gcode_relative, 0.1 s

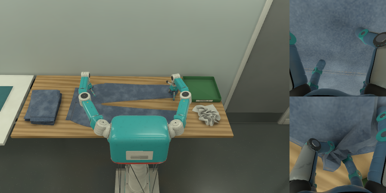R 638 -342 11, 0 -1 -100, 0 -100 1, 0, tips 0 -7 120, 77 0 121, 0 6 119, -75 0 122. L 616 469 38, -1 0 -100, 78 -63 0, 75, tips 0 46 123, 95 0 109, 0 -43 123, -95 0 110. Base. Camera -1010 53 1643, 70 -5 -71, -3 -100 4

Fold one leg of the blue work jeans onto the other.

T1 G91 G1 X0.0 Y0.0 Z0.0 A0.0 B0.0 C0.0 S0.0
T2 G91 G1 X0.2 Y0.4 Z-1.2 A-0.1 B0.0 C3.9 S80.0
